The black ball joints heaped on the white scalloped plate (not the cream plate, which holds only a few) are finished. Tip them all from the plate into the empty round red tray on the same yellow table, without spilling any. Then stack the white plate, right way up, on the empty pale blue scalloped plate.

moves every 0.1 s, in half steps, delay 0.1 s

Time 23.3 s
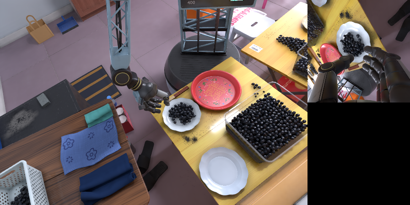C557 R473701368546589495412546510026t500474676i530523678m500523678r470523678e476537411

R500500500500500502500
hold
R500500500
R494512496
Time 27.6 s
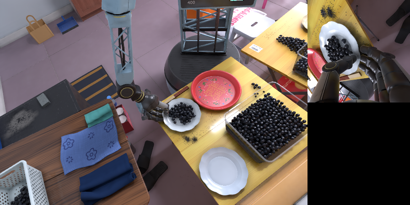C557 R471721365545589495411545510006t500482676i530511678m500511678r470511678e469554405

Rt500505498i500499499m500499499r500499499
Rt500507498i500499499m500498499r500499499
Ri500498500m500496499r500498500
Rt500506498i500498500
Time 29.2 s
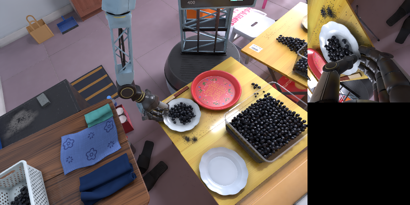C557 R471721365545589495411545510001t500485675i530507677m500510678r470508677e469554405

hold
Rt500515493i500494497m500491496r500493497e508500494
Re520502484
Rt500517493i500493497m500490496r500492497e530502478
Re536502474
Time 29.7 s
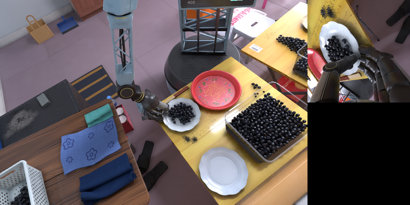C557 R471721365545589495411546510001t500486675i530507677m500509678r470508677e471554404

Rt500518492i500492497m500489495r500491496e536504474
R502502500e532506476
R500502502500500500500t500519491i500491496m500488495r500490495e532506476
R500502500500500494500e512512486
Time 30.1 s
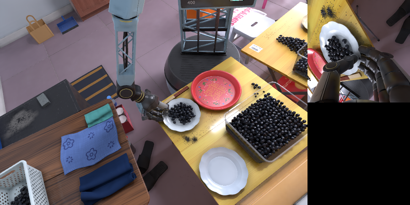C557 R471721365546589495412546509000t500486675i530507677m500509678r470508677e480555397

R498500500500500488500t500520490i500490496m500487495r500489495
R496498502498500480500
R496496500498500472500t500521489m500487494r500488495
R496496502498500468500
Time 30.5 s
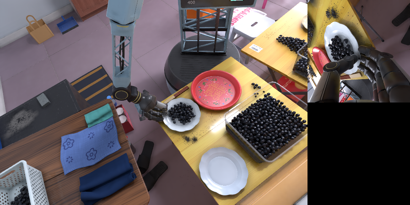C557 R471721365558581494419558509000t500486675i530506677m500508677r470507676e473561399

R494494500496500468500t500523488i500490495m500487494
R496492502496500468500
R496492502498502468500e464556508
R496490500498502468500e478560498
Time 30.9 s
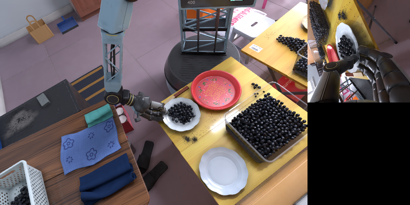C557 R470719365575565492435576507000t500486675i530505676m500507676r470505676e463572402

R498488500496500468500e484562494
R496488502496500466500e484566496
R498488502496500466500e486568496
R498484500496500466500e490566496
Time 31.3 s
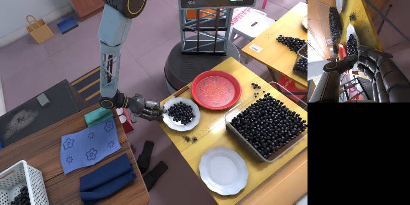C557 R470716365589546491455589505000t500486675i530505676m500508677r470506676e460585401

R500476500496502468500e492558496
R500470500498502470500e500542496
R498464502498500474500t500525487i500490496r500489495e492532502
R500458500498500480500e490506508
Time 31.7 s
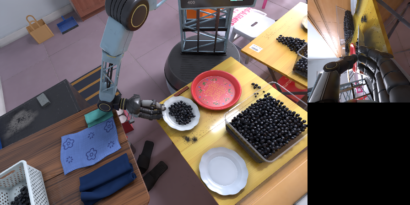C557 R470711365595529489471596503000t500485676i530506676m500509677r470507677e460593400

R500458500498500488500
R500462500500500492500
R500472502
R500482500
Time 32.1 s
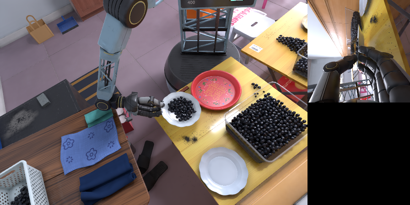C557 R470702365597522489478598503000t500485676i530506676m500509677r470507677e459590401

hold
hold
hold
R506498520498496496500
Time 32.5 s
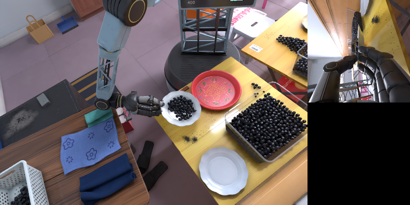C557 R470701365597522489478598503000t500485676i530506676m500509677r470507677e459589401

R514496542498492494500
R519496552500492492500
R521496554500490494500e504494498
R521496560500488494500e508492496
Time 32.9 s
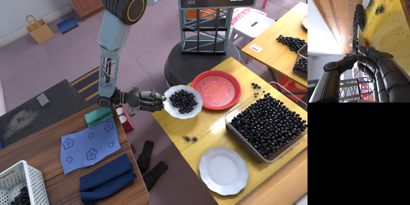C557 R473701374598519494481598501000t500485676i530506676m500509677r470507677e459588402

R523494564500488494500
R523494566500488492500
R523494566500488492500
R523496564500486494500
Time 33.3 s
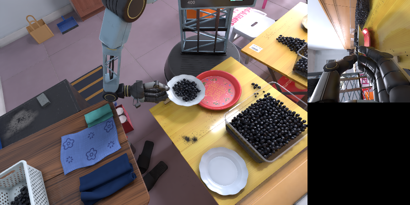C557 R478700388599516502484599499000t500485676i530506677m500509677r470507677e460585401

R523496562502486496500
R523498554504488496500e512496492
R522500546504490498500e514496490
R520506534504492502500e514496490
